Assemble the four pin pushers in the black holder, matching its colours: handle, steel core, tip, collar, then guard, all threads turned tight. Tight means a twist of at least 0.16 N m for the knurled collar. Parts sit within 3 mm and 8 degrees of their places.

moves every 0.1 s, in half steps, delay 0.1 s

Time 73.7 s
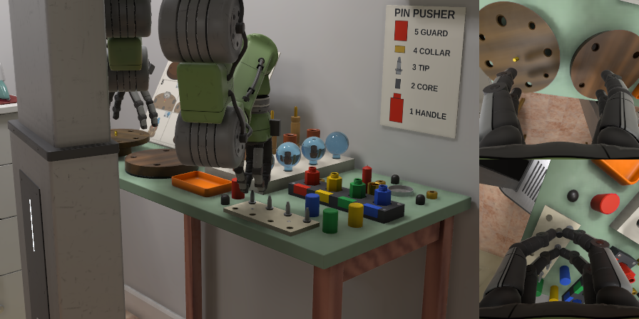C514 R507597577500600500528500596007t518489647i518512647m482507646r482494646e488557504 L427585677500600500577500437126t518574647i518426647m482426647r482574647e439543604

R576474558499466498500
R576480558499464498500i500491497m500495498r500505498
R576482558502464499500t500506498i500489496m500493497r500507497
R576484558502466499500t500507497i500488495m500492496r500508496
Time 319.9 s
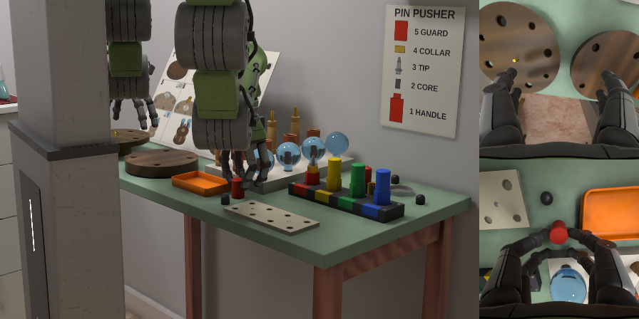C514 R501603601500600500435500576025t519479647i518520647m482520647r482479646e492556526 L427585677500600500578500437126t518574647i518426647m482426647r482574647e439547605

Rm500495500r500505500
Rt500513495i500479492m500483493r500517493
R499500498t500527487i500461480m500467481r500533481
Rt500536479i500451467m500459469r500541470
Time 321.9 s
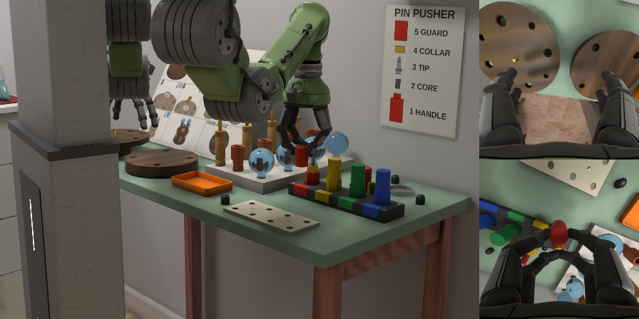C514 R535582598499600500407500538021t519482645i518519646m482505641r482495641e501543533 L427585677500600500578500437126t518574647i518426647m482426647r482574647e439547605

R525490565502490499500
R512508540502494499500
R504522518
R499528504i501452467
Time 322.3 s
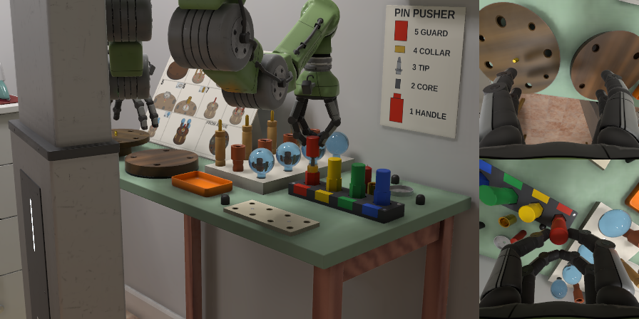C514 R539582608499600500406500533021t519482645i518519646m482505641r482495641e505541542 L427585677500600500577500437126t518574647i518426647m482426647r482574647e439547605

R500522500
R499512498
R499504498
Ri501452467
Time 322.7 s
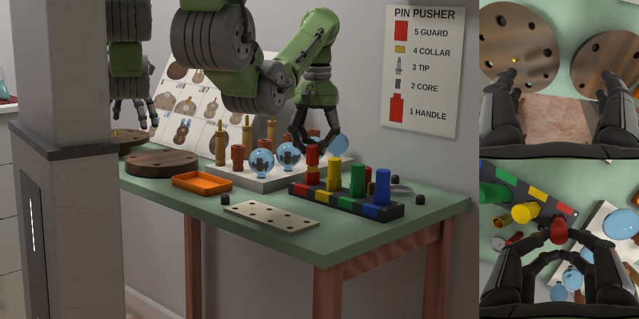C514 R539587608500600500406500533021t519482645i518519646m482505641r482495641e505544542 L427585677500600500577500437126t518574647i518426647m482426647r482574647e439547605

Ri501452467
Ri501452467
R499500498i501452467
R499504498t499535481i502452467
R499506498i502452467
R499508498i502452467
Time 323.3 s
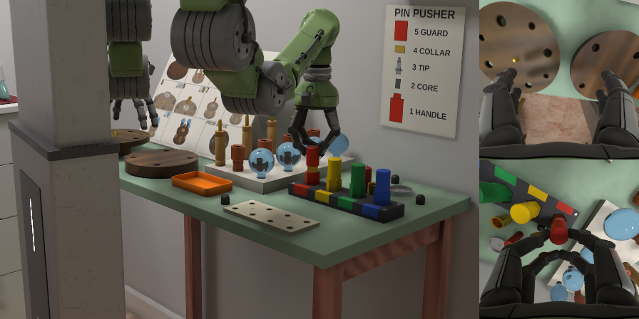C514 R539587609500600500406500533021t518482645i518519646m482505641r482495641e505544542 L427585677500600500577500437126t518574647i518426647m482426647r482574647e439547605

R499510498i502452467
R499512498i502452467
R499514496i502452467
R499514496i502452467
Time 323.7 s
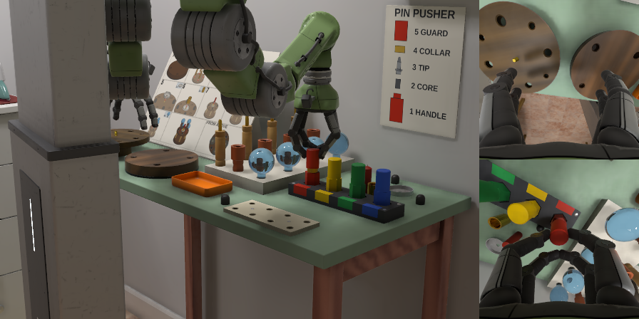C514 R540589609500600500406500533021t518482645i518519646m482505641r482495641e505545542 L427585677500600500577500437126t518574647i518426647m482426647r482574647e439547605

R499512496i502452467
R499514496i502452467
R499514496i502452467
R499514496i502452467
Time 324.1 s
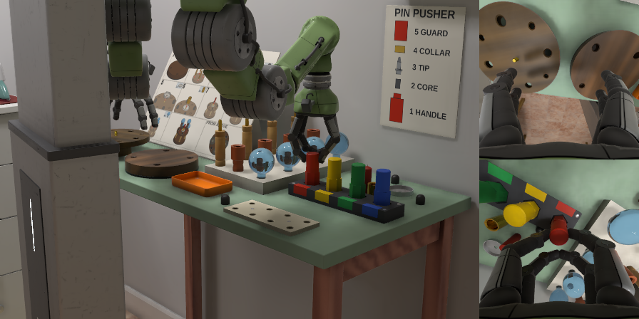C514 R539591609500600500406500533021t518482645i518519646m482505641r482495641e505546542 L427585677500600500577500437126t518574647i518426647m482426647r482574647e439547605

R499520496i502452468
R499522496i502452468
R499526496
R499530496
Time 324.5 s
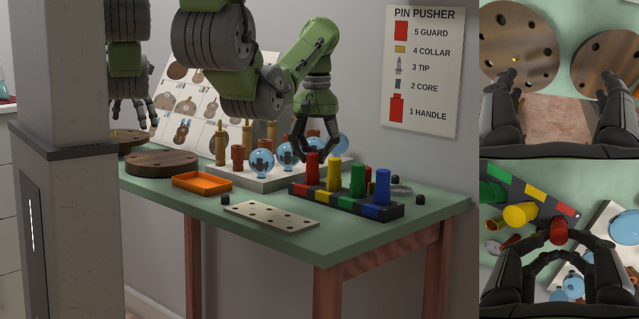C514 R539591609500600500406500533021t518482645i518518645m482505641r482495641e505546542 L427585676500600500577500437126t518574647i518426647m482426647r482574647e439547605

R498534494
R498538494
R498542494
R503502503500500500500
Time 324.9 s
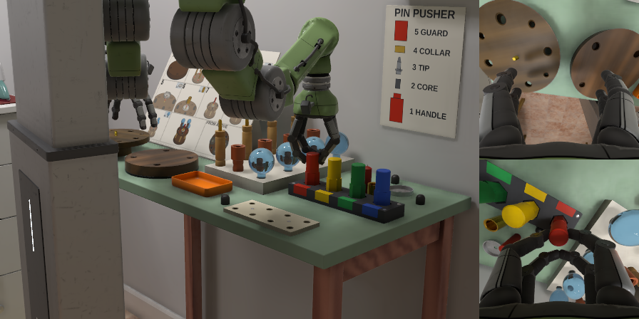C514 R539592609501600500406501533021t518482645i518518645m482505641r482495641e505546542 L426585676500600500577500437126t518574647i518426647m482426647r482574647e439547605

hold
hold
hold
hold
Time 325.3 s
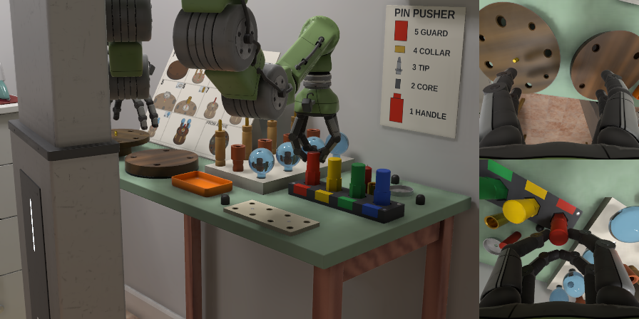C514 R540591610501600500406501533021t518482646i518518645m482505641r482495641e506545543 L427585677500600500577500437126t518574647i518426647m482426647r482574647e439548605

R500508494
hold
hold
hold
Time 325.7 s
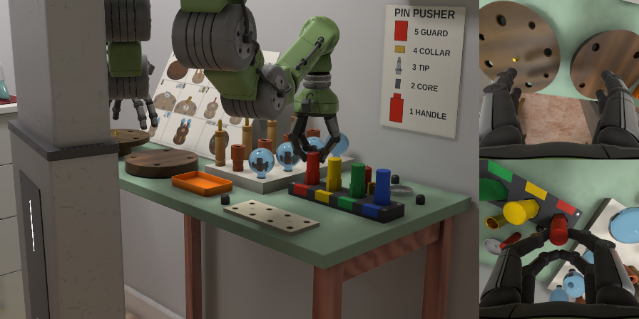C514 R540591609501600500406501533021t518482646i518518645m482505641r482495641e505546543 L427585677500600500578500437126t518574647i518426647m482426647r482574647e439547605

R497506492501500502500
R496504489
R499498490
R501492496
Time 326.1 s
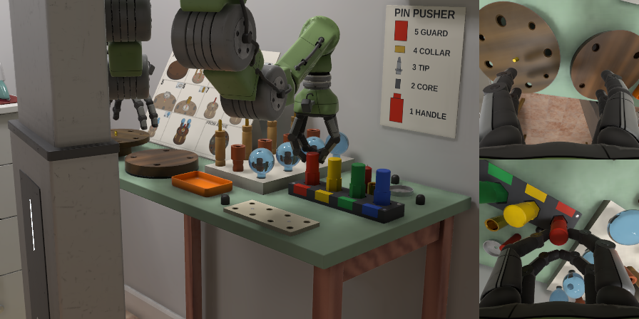C514 R539591608500600500406500533021t518481646i518518645m482505641r482495641e505546542 L427585677500600500577500437126t518574647i518426647m482426647r482574647e439547605

hold
hold
hold
R499498496
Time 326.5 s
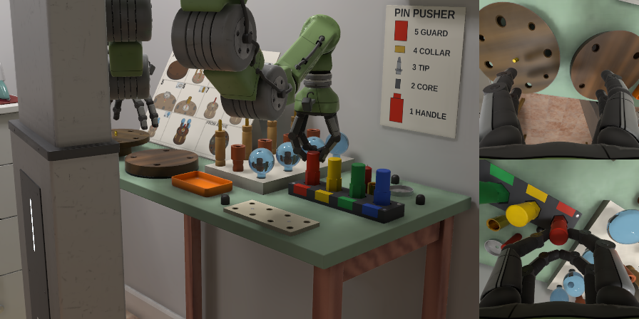C514 R540590608500600500406500533021t518481646i518518646m482505641r482495641e505546542 L427585677500600500577500437126t518574647i518426647m482426647r482574647e439547605

R499498496
R499498496
hold
hold
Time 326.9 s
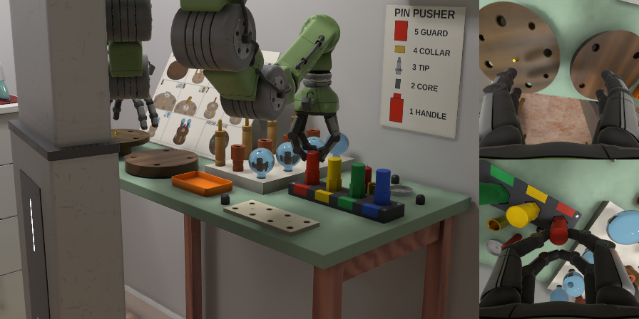C514 R540590608500600500406500533021t518481646i518518646m482505641r482495641e505546541 L427585677500600500577500437126t518574647i518426647m482426647r482574647e439547605

R499500498
R498502501
R498506501
R499508498
R499508498
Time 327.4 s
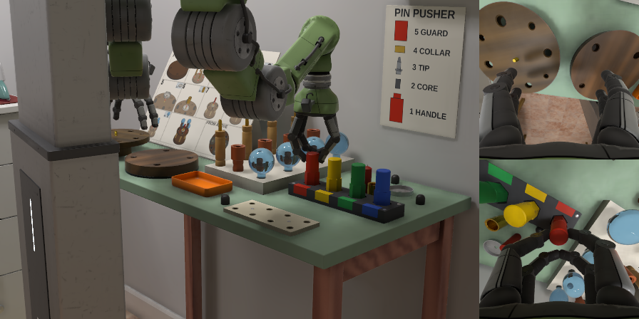C514 R539591609500600500406500533021t518481646i518518645m482505641r482495641e505546542 L427585677500600500577500437126t518574647i518426647m482426647r482574647e439547605

R499508496
R499508496
hold
hold
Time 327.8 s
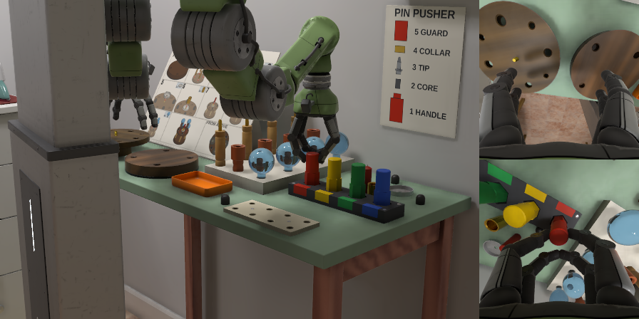C514 R539591609500600500406500533021t518482646i518518645m482505641r482495641e505546542 L427585677500600500577500437126t518574647i518426647m482426647r482574647e439547605

R499504498500498500500t501519492i500472487m500482490r500517490
R499500496500494500500t500499500i500499500m500499500r500501500
R499500496i500501500m500501500r500499500
R499500498t499499500i500501500m500501500r500499500
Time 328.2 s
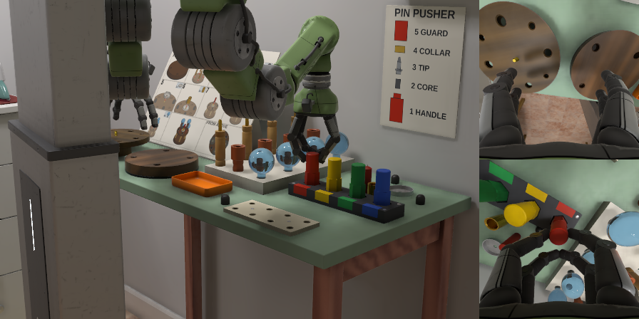C514 R539591608500600500405500531024t518480646i518520646m482506642r482494642e505546542 L427585677500600500577500437126t518574647i518426647m482426647r482574647e439547605

Rt500499500i500501500m500501500r500499500
R499498496t500498500i500501500m500502500r500498500
R499496496500502500500t500493500i500506500m500512502r500488502
R501490497500506500500t501493500i500507500m500515503r500485503
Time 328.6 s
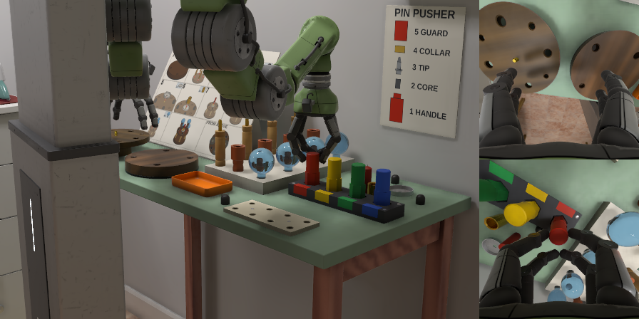C514 R539591608500600500405500531028t518477646i518522646m482508642r482492642e505546542 L427585677500600500577500437126t518574647i518426647m482426647r482574647e439547605

R501476496t501496501i500504501m500514504r500486504
R496462489t501500501m500509503r500491503
R488458472m500505501r500495501
R480458456t500501500m500503501r500497501
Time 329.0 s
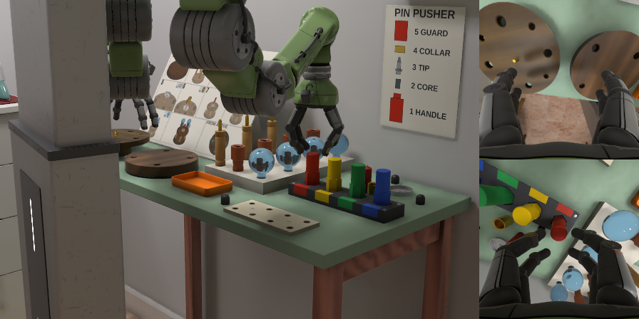C514 R539585607500600500406500533039t519472647i518527647m482524646r482476646e505544541 L427585677500600500577500437126t518574647i518426647m482426647r482574647e439547605

R475460441
R472462432
R473470435m500501500
R479480446
